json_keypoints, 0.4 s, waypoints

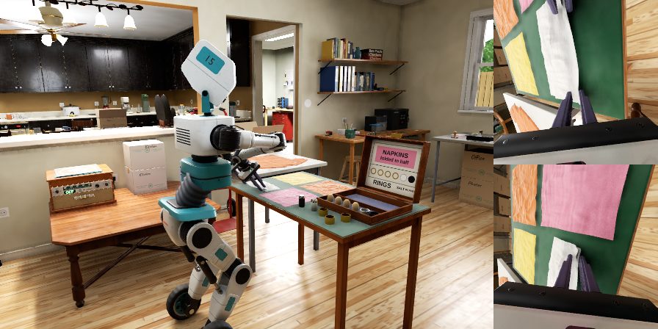R 445 85 23, 61 -2 -79, -79 3 -61, 18. L 451 275 23, 61 -2 -80, -79 3 -61, 18. Base. Camera -656 -1470 578, 53 82 -21, 84 -54 -2
{"right": {"points": [372.1, 88.2, 118.0, 460.2, 84.9, 34.3, 430.0, 86.0, 11.1]}, "left": {"points": [378.6, 277.6, 118.4, 436.2, 275.9, 11.5, 466.3, 274.9, 34.4]}, "base": [0.0, 0.0, 0.000]}

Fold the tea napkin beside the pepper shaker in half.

{"right": {"points": [366.2, 87.9, 126.4, 451.6, 84.6, 40.0, 420.7, 85.7, 17.8]}, "left": {"points": [373.3, 277.9, 126.3, 427.6, 276.0, 17.6, 458.4, 275.0, 39.6]}, "base": [0.1, -0.1, 0.000]}
